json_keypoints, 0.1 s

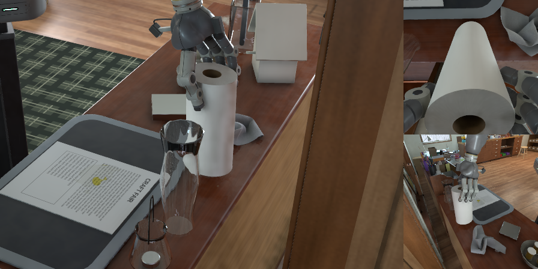R 588 444 227, 23 23 -95, -66 75 2, 84, tips 0 -56 176, 30 46 178, 0 52 178, -30 45 178. Camera 1683 -25 916, -76 32 -56, 35 93 5
{"arm": {"points": [560.8, 416.5, 340.5, 623.0, 404.8, 225.9, 554.0, 483.1, 228.1], "thumb": [0.0, -56.1, 175.7], "index": [30.3, 45.6, 177.6], "middle": [0.0, 51.6, 178.1], "ring": [-30.3, 45.2, 178.1]}}

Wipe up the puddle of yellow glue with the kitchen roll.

{"arm": {"points": [562.2, 366.5, 344.7, 618.4, 359.4, 229.9, 559.3, 426.6, 231.7], "thumb": [0.0, -29.1, 172.3], "index": [30.3, 30.0, 175.2], "middle": [0.0, 38.3, 177.2], "ring": [-30.3, 30.9, 176.1]}}
